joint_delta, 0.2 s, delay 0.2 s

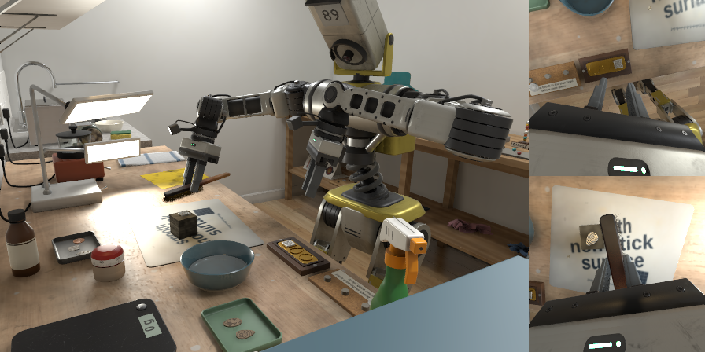R joints 72 57 -70 121 -113 86 52, 450 -208 985, 36 5 -93, 15 -99 0, 24. L joints 94 46 -81 139 -94 87 60, 321 104 1033, 24 -16 -96, -56 -83 0, 34. Torso joints 432. Base. Camera 944 733 1324, -59 -75 -29, -79 62 0

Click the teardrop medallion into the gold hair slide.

R523597543572582554532476 L484393480398461489483500 B500500500
